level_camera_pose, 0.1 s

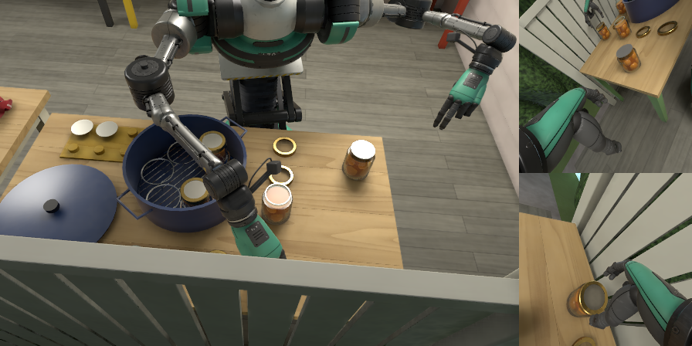R 27 719 298, 0 100 0, 63 0 -78, 83, tips 15 -2 124, 24 95 125, 6 96 125, -10 41 66, -22 39 59. L 548 714 739, -1 100 0, 59 0 81, 83, tips 15 2 124, 24 -96 126, 6 -95 125, -10 -41 66, -21 -39 60. Base. Camera 854, 2 81 59, 100 -2 0
R507680325500600500563500422083t500500500i500500500m500500500r500500500l500500500 L637678435499600500559500581083t500500500i500500500m500500500r500500500l500500500 B500500500

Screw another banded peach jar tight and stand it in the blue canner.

R507680324500600500579500439083 Lm500499501
